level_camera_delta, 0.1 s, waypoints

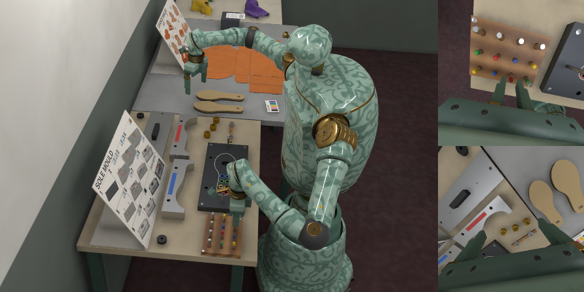R -60 1068 1803, 0 100 0, 53 0 85, 110. L 100 1192 1145, 0 100 0, 8 0 100, 22. Base. Camera 1262, 2 61 79, 100 -4 0

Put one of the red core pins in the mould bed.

R500499500499501500500 L500505500500499500500 B500500500
